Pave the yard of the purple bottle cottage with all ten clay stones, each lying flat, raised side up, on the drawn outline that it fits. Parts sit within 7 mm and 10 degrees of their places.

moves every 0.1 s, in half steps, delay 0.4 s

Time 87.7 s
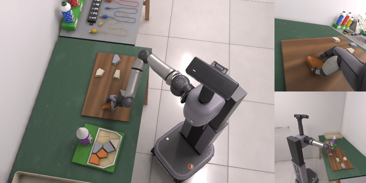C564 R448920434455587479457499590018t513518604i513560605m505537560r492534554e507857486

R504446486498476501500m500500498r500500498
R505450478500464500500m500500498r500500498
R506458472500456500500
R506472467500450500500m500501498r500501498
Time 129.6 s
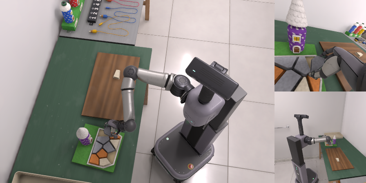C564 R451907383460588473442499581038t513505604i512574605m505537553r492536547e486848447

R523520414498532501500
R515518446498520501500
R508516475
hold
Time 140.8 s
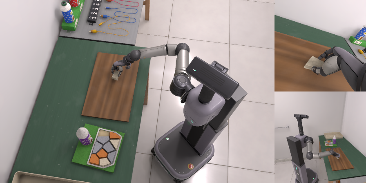C564 R458910485477586454411500545016t513520604i513560605m506537554r492534550e564867503

R479494367500552503500r500501499
R481494366500552503500
R481496366500552503500
R481496366501552502500
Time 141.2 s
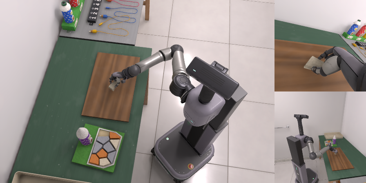C564 R455908464466586462426501568017t513520604i513560605m506537553r492535548e555871503

R482496367501552502500
R480494369503554500500
R479494367503554500500
R479494364501552502500
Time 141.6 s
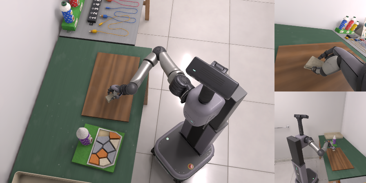C564 R451908442456586472448501586017t513520604i513560605m506537553r492536547e529868498

R481498360501550502500
R483502359498550501500
R485510362500550500500
R488518368498548501500e485504311
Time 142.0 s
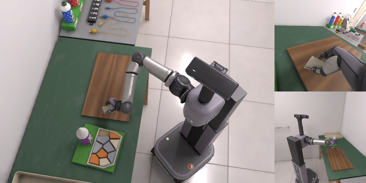C564 R447908422450586488476500597017t513520604i513560605m506537553r492536547e498849476

R490522390498542501500e500512342
R493524418498532501500
R497520448498520501500
R499518477t502508498
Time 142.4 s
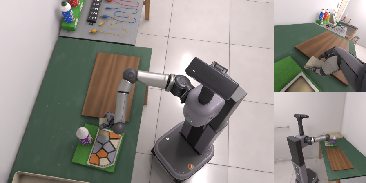C564 R444909401448586503505499600017t513520604i513560605m506537553r492536547e486843444

R501510492
hold
hold
R502498499500500500500
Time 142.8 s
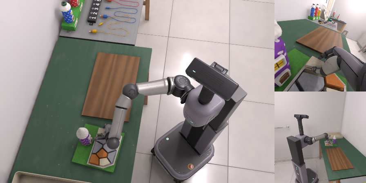C564 R442913388450585512522499598017t513520604i513560605m506537553r492536547e486845421

hold
R503498500t499507499
hold
hold
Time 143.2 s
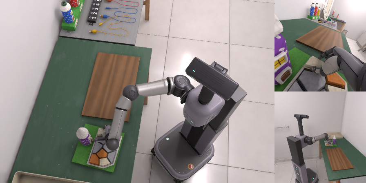C564 R442914387449585512523500597017t514520604i513560605m506537553r492536547e487847420

R504500502493500501500
R503500503484500503500
R505502506478500505500
R506502508477500506500
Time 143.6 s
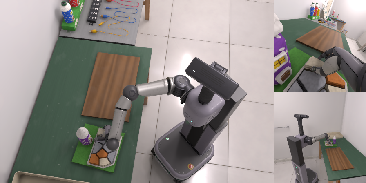C564 R442914388450586512523500597017t513519604i513560605m506537553r492536547e486847420

R506502508475498505500
R506504508477498503500
R507506505t501509498
R504508502491500502500
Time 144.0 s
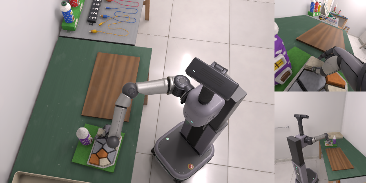C564 R442914388448585505523508597017t513519604i513560605m506537553r492536547e486846423

R504510499
R502512499
R503510500
R503508500t500506499i500494499
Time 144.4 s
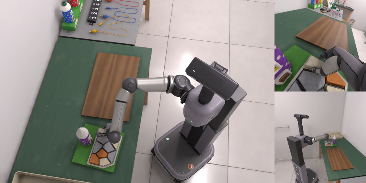C564 R443915389447585495522519596017t513519604i513560605m506537553r492536547e485845430

Rt500502500i500498500
Rt500499500i500501500
Rt500498500i500502500
Rt500497500i500503500
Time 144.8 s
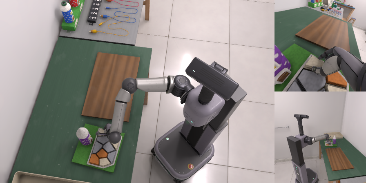C564 R443917389446584494522520595017t513520604i513560605m506537553r492536547e485846430

hold
Rt500498500m500499502r500499502
Rm500500505r500499504
Rm500500505r500499504
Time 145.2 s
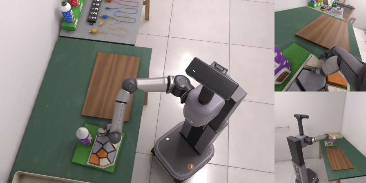C564 R443918389446584494522520595020t513518605i513562606m506537553r492536547e485846430

Rm500500505r500499505
Rm500500504r500499504
Rr500499504
Rm500500502
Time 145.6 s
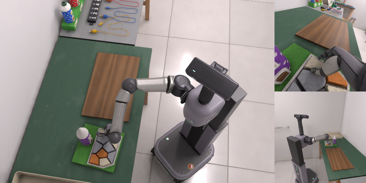C564 R443918389446584494522520595022t513516605i513564606m506537557r492535550e485846430

hold
hold
hold
hold
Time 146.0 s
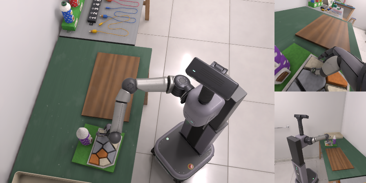C564 R443918389446584494522520595022t513515605i513564606m506537561r492534555e485846430

R504498502
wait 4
R503492500
R504484499
R507472499500498500500
R512460495500494500500t500496500i500503500
R522448492500488500500t500488500i500511500
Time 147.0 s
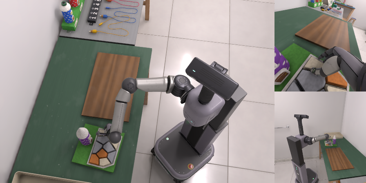C564 R443918389446584494522520595022t513515605i513564606m506537562r492534555e485846430

R534440488500482500500t500489500
R543436483500474500500
R549434484501470502500
R550438482501470502500
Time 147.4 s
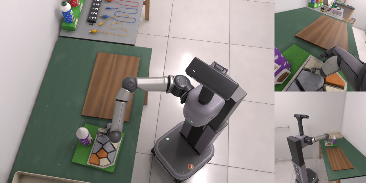C564 R444915389446584494521520596023t513515605i513564606m506537562r492534555e485844432

R547444482500472500500
R540456486500478500500
R530468489500482500500
R518482493
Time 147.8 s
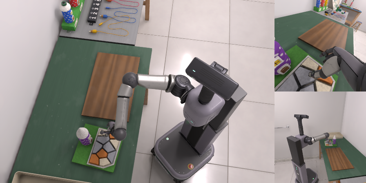C564 R449905387448584487509520598039t513504605i513575606m506537562r492534555e486838435

hold
hold
hold
hold
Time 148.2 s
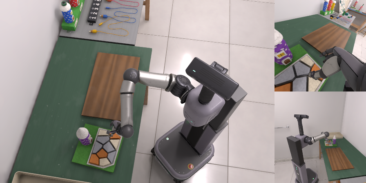C564 R456897384450584480495520598039t513504605i513575606m506537562r492534555e488834438

hold
hold
hold
hold
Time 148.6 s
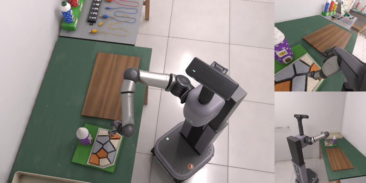C564 R457896384450584479493520598039t513504605i513575606m506537562r492534555e488833439

hold
hold
hold
hold
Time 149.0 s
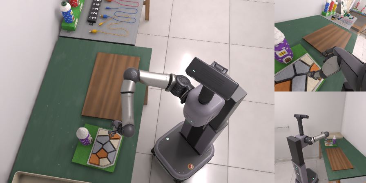C564 R457896384450584479493520598039t513504605i513575606m506537562r492534555e488833439

hold
hold
hold
hold
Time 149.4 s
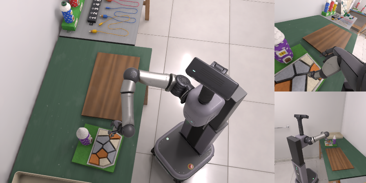C564 R457896384450584479493520598039t513504605i513575606m506537562r492534555e488833439

done
